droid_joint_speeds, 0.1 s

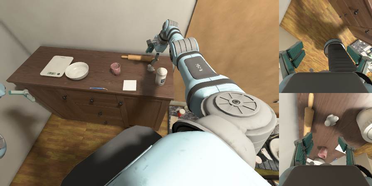R joints 67 37 17 32 -75 72, 542 -502 144, 37 12 -92, -88 37 -30, 78. L joints 70 0 45 0 -115 0, 553 212 230, 0 0 -100, 0 -100 0, 120. Torso joints 391. Camera 77 -44 660, 45 -35 -82, -61 -79 0

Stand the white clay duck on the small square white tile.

[-0.40, 0.12, 0.38, 0.41, 0.01, 1.13, 0.35, 0.00, 0.00, 0.01, 0.00, -0.01, 0.00, 0.00, -0.004]
